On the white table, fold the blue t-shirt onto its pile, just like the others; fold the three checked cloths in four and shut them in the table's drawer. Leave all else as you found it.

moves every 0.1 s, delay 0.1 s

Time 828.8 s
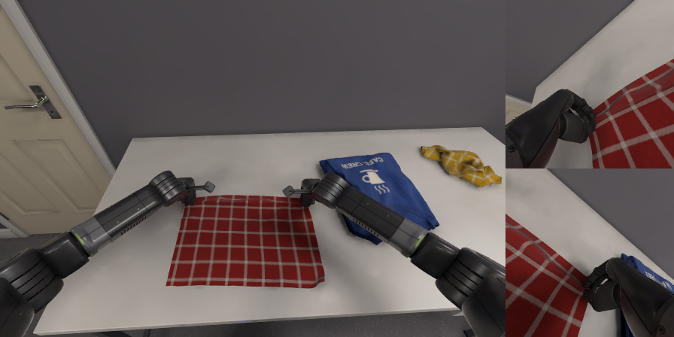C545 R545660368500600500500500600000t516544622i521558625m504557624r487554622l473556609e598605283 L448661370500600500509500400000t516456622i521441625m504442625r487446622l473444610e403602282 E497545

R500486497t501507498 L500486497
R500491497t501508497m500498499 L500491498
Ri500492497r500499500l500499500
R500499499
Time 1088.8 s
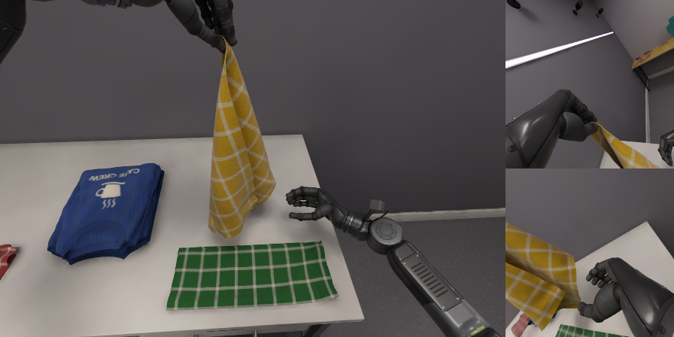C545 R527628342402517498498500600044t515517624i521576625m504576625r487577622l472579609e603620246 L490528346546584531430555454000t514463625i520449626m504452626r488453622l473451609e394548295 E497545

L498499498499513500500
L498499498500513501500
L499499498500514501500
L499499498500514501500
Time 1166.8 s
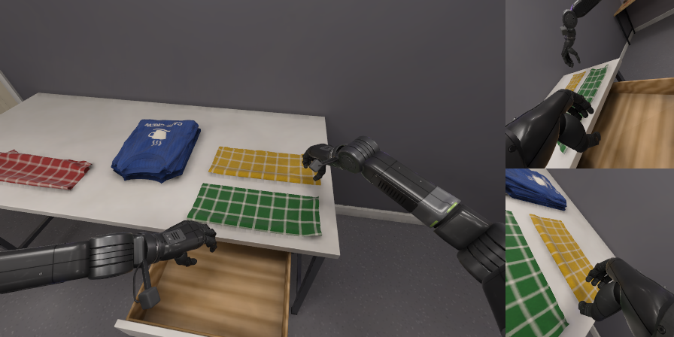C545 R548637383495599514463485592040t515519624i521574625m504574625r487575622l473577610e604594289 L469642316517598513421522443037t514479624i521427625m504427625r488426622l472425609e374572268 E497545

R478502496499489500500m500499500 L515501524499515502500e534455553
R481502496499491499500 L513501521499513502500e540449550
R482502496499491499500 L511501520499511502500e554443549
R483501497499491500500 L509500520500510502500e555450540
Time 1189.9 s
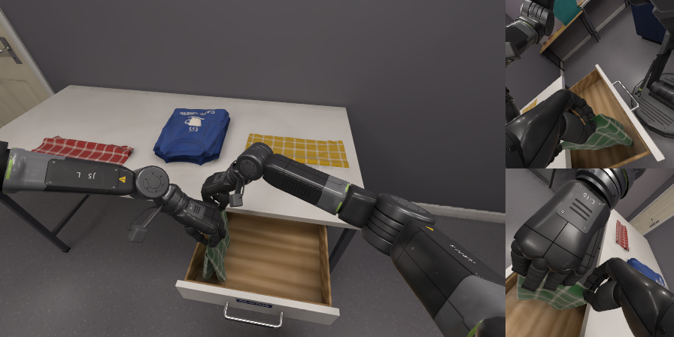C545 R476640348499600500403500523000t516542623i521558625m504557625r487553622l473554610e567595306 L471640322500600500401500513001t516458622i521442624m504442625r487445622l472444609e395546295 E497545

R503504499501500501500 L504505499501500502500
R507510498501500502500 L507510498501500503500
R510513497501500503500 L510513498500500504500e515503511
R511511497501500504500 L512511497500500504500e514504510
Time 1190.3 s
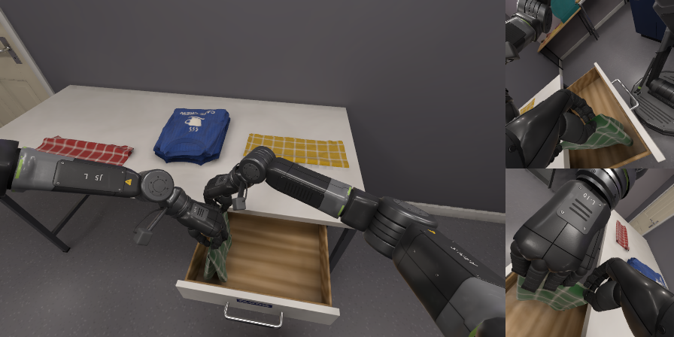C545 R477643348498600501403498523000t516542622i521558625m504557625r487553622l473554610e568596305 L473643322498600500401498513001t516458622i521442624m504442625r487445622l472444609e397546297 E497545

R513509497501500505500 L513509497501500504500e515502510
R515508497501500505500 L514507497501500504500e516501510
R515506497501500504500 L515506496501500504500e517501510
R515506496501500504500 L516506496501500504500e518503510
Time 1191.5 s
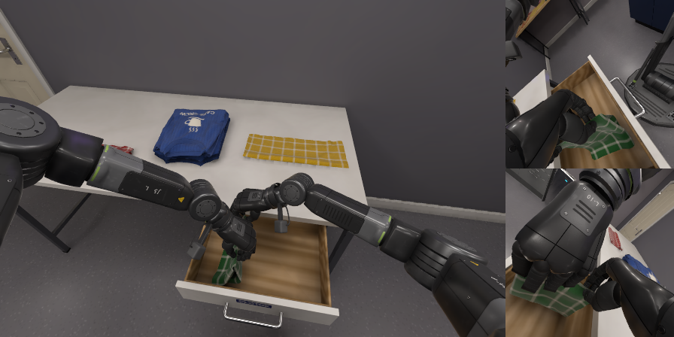C545 R494653345481598505405480523000t516542622i521558625m504557625r487553622l473554610e586604293 L489653319480598502403480513001t516458622i521442624m504442625r487445622l472444609e420548308 E497545

R514508497500500503500 L513508497501500503500e513510504
R513509497500500503500e505504495 L512509496e510515503
R512509497e508502492 L513509497501500502500e509516503
R512510497501500502500e508503491 L512510497501500502500e508518502
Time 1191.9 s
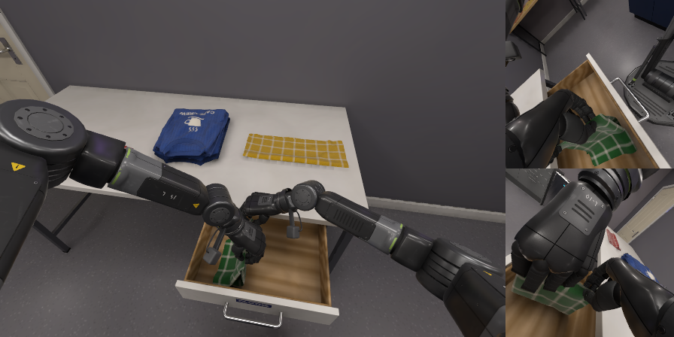C545 R499656345476597505406475522000t516543622i521558625m504557625r487553622l473554610e590606289 L495656318476597503404476512001t516458622i521442624m504442625r487445622l472444609e426551310 E497545

R512510497501500502500 L512510497500500502500e507520501
R511509497501500502500 L511508497500500502500e508517501
R507506498 L507505498e504513500
L502501499
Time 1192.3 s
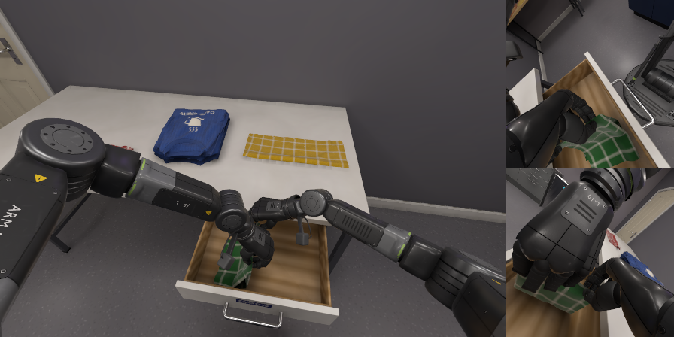C545 R504660344473596506406473522000t516543622i521558625m504557625r487553622l473554610e593607285 L499660317473596503405473512001t516458622i521443624m504442625r487445622l472444609e430558311 E497545

hold
hold
hold
hold
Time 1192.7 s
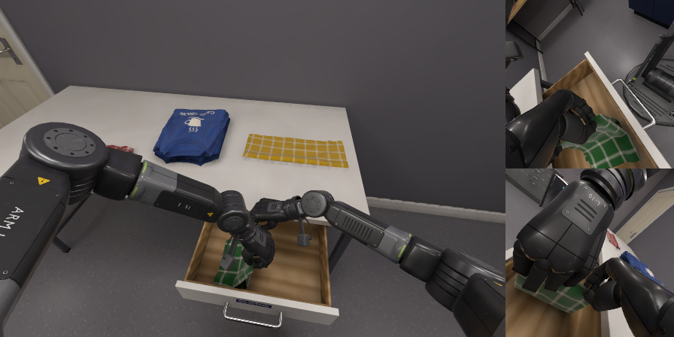C545 R504661344473596506406473522000t516543622i521558625m504557625r487553622l473554610e594608284 L500661317473596503405473512001t516458622i521443624m504442625r487445622l472444609e430560311 E497545

hold
R498498499 L498499499
hold
hold
R499499499
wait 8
R505505498 L505505498e503509500
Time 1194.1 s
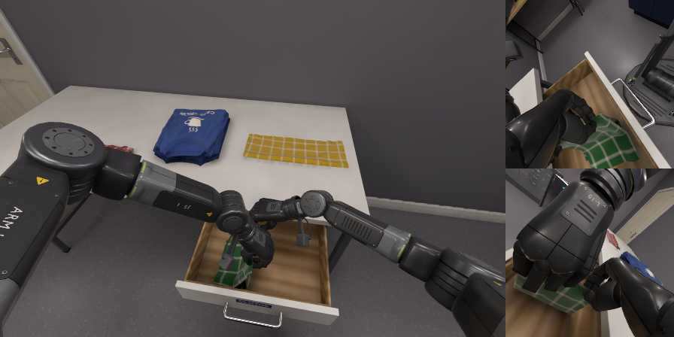C545 R503661344473596506406473522000t516543622i521558625m504557625r487553622l473554610e593608285 L499661318473596503405473512001t516458622i521443624m504442625r487445622l472444609e430560311 E497545

R510512497 L510511497e505520499
R514516497 L513515496e506527498
R514514498 L514514497e507528497
R513515497 L513515497e507527496
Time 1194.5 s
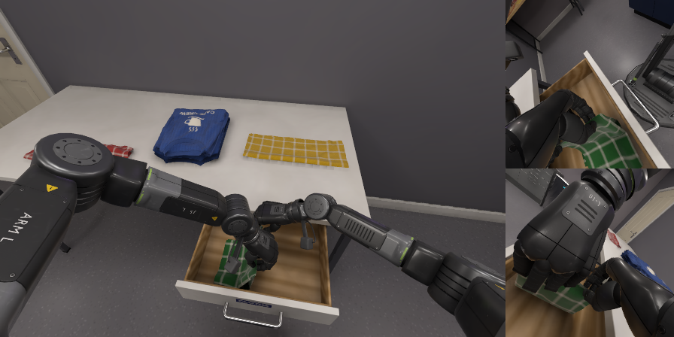C545 R507664343473596506406473522000t516543622i521558625m504557625r487553622l473554610e595609283 L503664317473596503405473512001t516458622i521443624m504442625r487445622l472444609e431566310 E497545

R513515497 L513515497e505528494
R513515497 L513515497e507529493
R512515498 L513515497e508528493
R512515497 L512515497501500500500e508526492
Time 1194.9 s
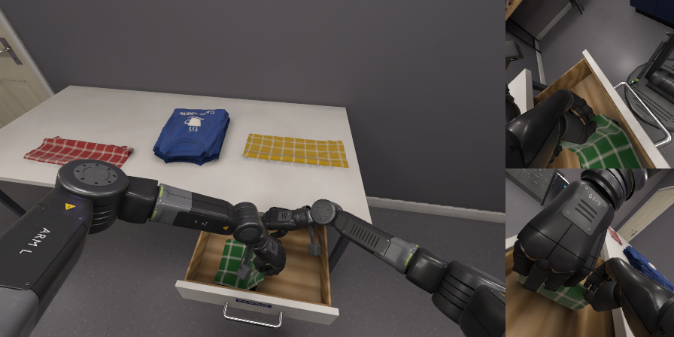C545 R512671343473596506406472522000t516543622i521558625m504557625r487553622l473554610e595610280 L508671316473596503405473512001t516458622i521443624m504442625r487445622l472444609e434577308 E497545

R512515497 L512516497e508525491
R512514497 L512515497e512520493
R512516497 L512515497
R511515497 L512514497
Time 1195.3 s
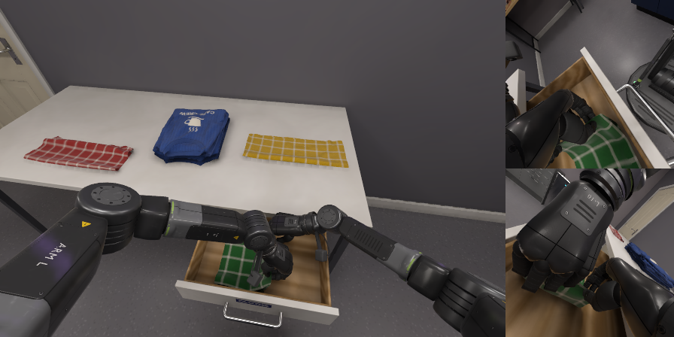C545 R518678342473596506406472522000t516543622i521558625m504557625r487553622l473554610e596612277 L513678315472596503405472512001t516458622i521443624m504442625r487445622l472444609e437587305 E497545

R510513497 L510513498
R509512497 L509512498
R508511498 L508511497
R508510498 L507510497
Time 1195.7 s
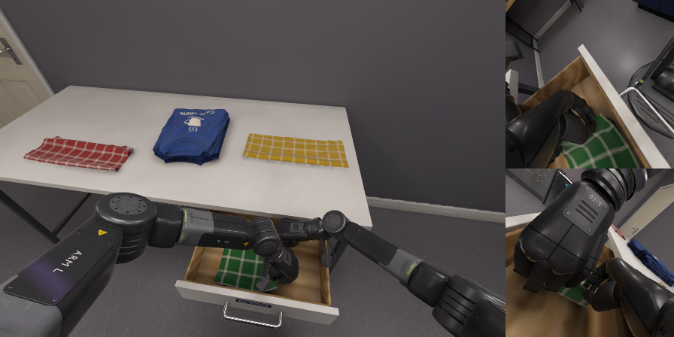C545 R522684341473596506406472522000t516543622i521558625m504557625r487553622l473554610e595614275 L518683315473596503405472512001t516458622i521443624m504442625r487445622l472444609e443591303 E497545

R507510498 L507510498
R507510498 L508510498
R506509498 L507510498e509511493
R504506498 L504506498e505509494
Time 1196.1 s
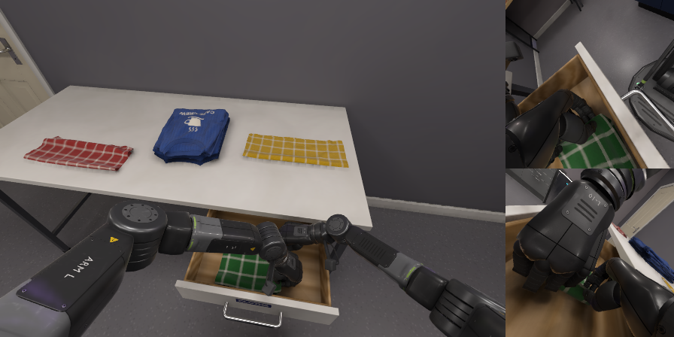C545 R525688340473596506406473522000t516543622i521558625m504557625r487553622l473554610e594616274 L521688314472596504405472512001t516458622i521443624m504442625r487445622l472444609e448595301 E497545

hold
hold
hold
R500498500 L500499499
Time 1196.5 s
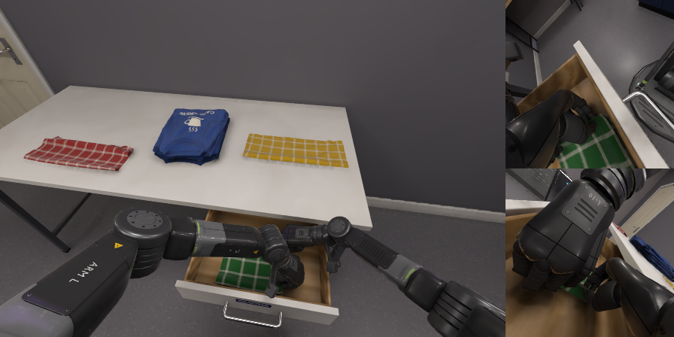C545 R527690340473596506406472522000t516543622i521558625m504557625r487553622l473554610e593616273 L522690314473596504405472512001t516458622i521443624m504442625r487445622l472444609e449597300 E497545

R501498500500500499500t500505498i500494498m500497499r500501500l500502500 L501499499500500499500e498505497
Rt499497500i500498499m500500499r500505500l500505500 Lt500496499i500504499m500502499r500499500l500499500e497508495
R500499499500500499500t499492502i500502500m500503500r500508500l500508500 L500499499500500499500t499505501i500499500m500498500r500495500l500494500
R500498499500500499500t499489502i500505500m500506500r500508500l501506499 L500498499500500498500t499510503i500496501m500496501r500492500l501493500
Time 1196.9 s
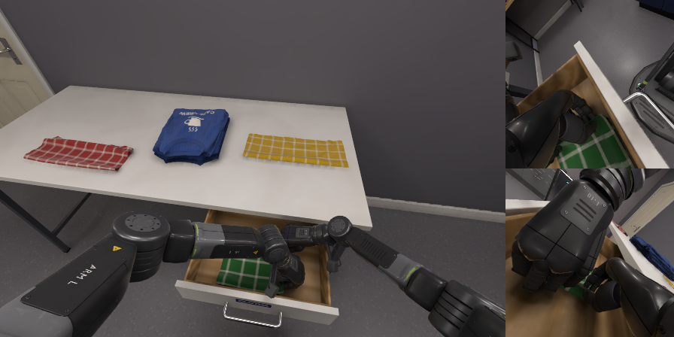C545 R527690340474596506406473522002t516540623i521557625m504557625r487556622l473557610e593616273 L523690314473596504404473512001t516459622i521442624m504442625r487445622l472443609e448599299 E497545

Rt499492502i500504501m500504501l500505500 L501498499t499510502i500495501l500494500
R501498499500500498500t500493500i500505500m500505500r500506500l500507500 Lt500509502i500494501m500495501r500494500l500494500
Rt500498500i500502500m500502500r500502500l499504500 L501498499500500499500t500503500i500498500m500498500r500498500l500497500
R501498499499500499500t500495500i500505500m500505500r500505500l500506500 L500498500500500498500t500505500i500495500m500495500r500495500l500494500
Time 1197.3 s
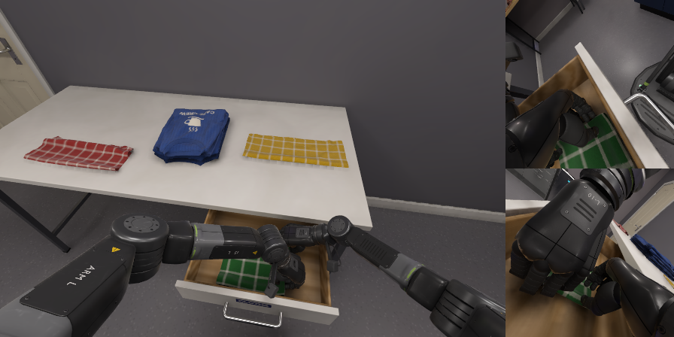C545 R528690340476597506406475522018t515530624i521563625m504563625r487564622l473565609e594616274 L523690314475597503404475512018t515470625i521437625m504437626r487436622l472434609e448599299 E497545

R500498499499500499500t500498500i500502500m500502500r500502500l500502500 L501498499t500501500i500499500m500499500r500499500l500499500
R501498499t500494500i500506500m500506500r500506500l500506500 L501499499500500499500t500506500i500494500m500494500r500494500l500494500
R500498499500500498500 L501499499500500499500
R500499499
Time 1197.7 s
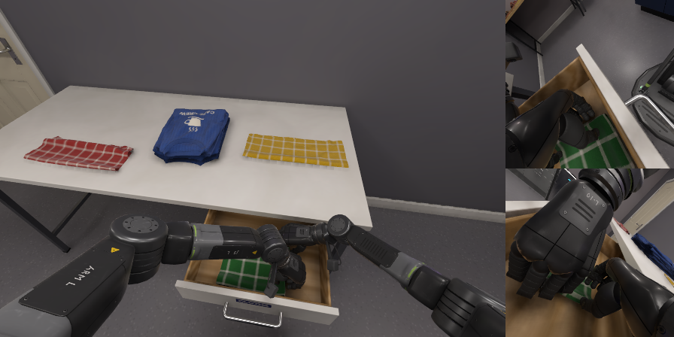C545 R528690340477597505405477522028t515526624i521568625m504569625r487569622l472571609e594615274 L524690314477597503404477512027t515474625i521432625m504432625r487431622l472429609e447599298 E497545

hold
hold
hold
R500492499500500498500t500499500i500501500r500501500l500501500 L499492499499500497500t500501500i500499500m500499500
R500485499499500495500t500498500i500502500m500501500r500502500l500502500 L499485499499500494500r500499500l500499500
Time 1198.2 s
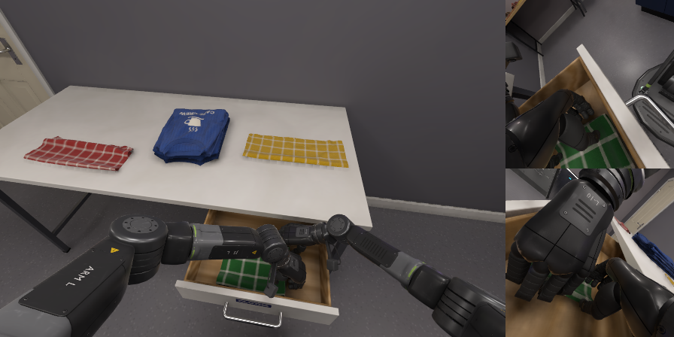C545 R528690340478597505405478522032t515524624i521570625m504571625r487571622l472573609e595615274 L524689314477597503403477512031t515476624i521430625m504430625r487429622l472427609e447600298 E497545

R501480499499500493500 L499480500499500493500t500501500
R500479498498500493500t500498500i500502500m500502500r500502500l500502500 L499480499499500493500t500501500i500499500m500499500
R502477498498501494500t500498500i500502500m500502500r500502500l500502500e514483508 L498478499499499493500
R502473499499502495500t500498500i500502500m500503500l500502500 L496476500500499493500t500501500i500499500r500499500l500499500
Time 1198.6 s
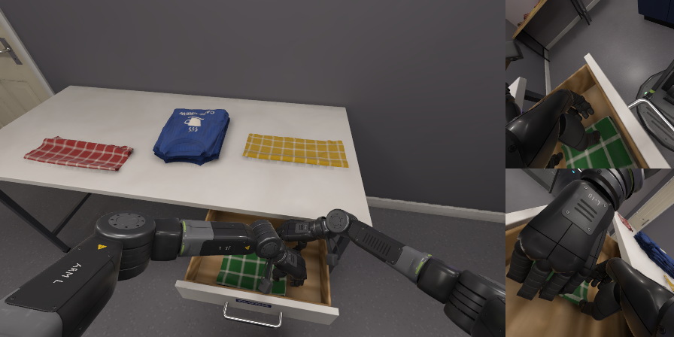C545 R529683340486599503404486523035t515522624i521572625m504572625r487573622l472575609e599610276 L525683314486599502402486513033t515477624i521429625m504429625r487428622l472426609e441598299 E497545

R503470499499503496500t500496500i500503500m500504500r500503500l500504500 L494472501500499494500t500501500
R503466498499504497500t500497500i500502500m500502500l500502500 L491470500499498494500t500502500i500499500m500499500l500499500
R504465498499504497500t500495500i500505500m500504500r500505500l500505500 L490469500499498494500
R504466498499504497500t500498500i500502500m500502500r500502500l500502500 L490469501499498495500i500499500m500499500r500499500l500499500
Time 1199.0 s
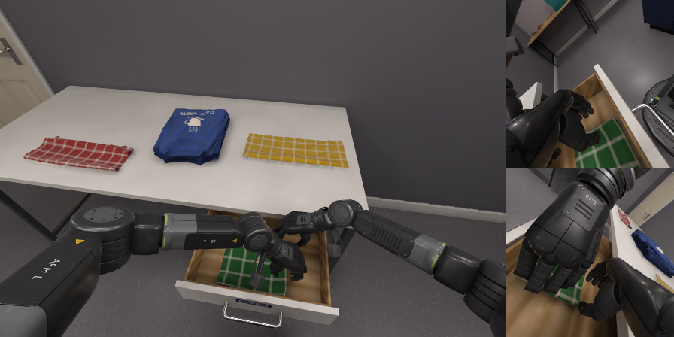C545 R531672339492600502404492527042t515518624i521575625m504576625r487576622l472578609e605603278 L523672314495600501401495511035t515478624i521428625m504428626r487427622l472425609e432594300 E497545

R504467501499504497500t501494500i500505500m500505500r500505500l500505500 L488470502499498495500
R505470503499505498500t501498500i500502500m500502500r500502500l500501500 L484472503499497495500
R505474507500508499500t500493500i500507500m501507500r500507500l500506500 L478475505500496495500
R504479510500512500500t500498500i500502500m501502500r501502500l500502500 L473478506500495496500
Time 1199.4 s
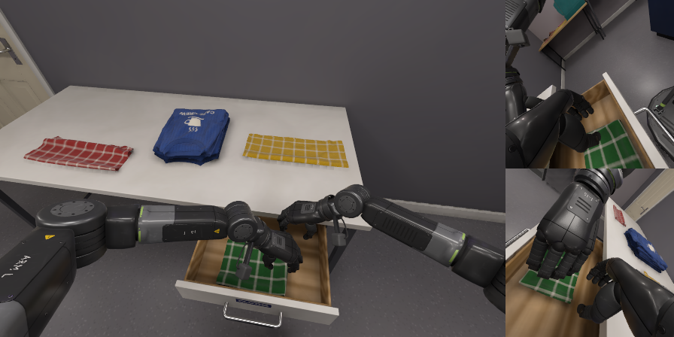C545 R533659340496600501406496533052t515513624i521580625m503580625r487581622l472583609e610597279 L518660315502600500400502508037t515479624i521427625m504427626r487426622l472425609e421590300 E497545

R504483514500514500500t500493500i500506500m500506500r501506500l501506499 L467481508500494497500
R504486516500514500500t500498500i500502500m500502500r500502500l501502500 L465482510500494497500
R504487517500514500500t500493500i500507500m500507500r500507500l501503500 L464483511500494497500e466487487
R504487517500514500500t500498500i500502500m500502500r500502500l500501500 L464483511500494497500e468487486
